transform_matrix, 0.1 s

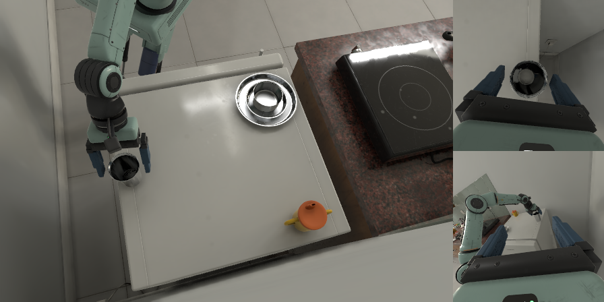R 244 -65 320, 40 91 -7, 89 -41 -20, 94. L 474 451 82, 38 29 -88, 61 -79 0, 94. Camera 576 733 768, -36 -14 -92, -51 86 7
right matrix: 0.208 0.891 0.405 0.244 -0.017 -0.410 0.912 -0.065 0.978 -0.196 -0.070 0.320; gripper: 0.094
left matrix: 0.697 0.607 0.380 0.474 0.533 -0.794 0.291 0.451 0.479 0.000 -0.878 0.082; gripper: 0.094

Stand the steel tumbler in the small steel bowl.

left matrix: 0.697 0.607 0.382 0.476 0.533 -0.795 0.292 0.453 0.480 0.000 -0.877 0.078
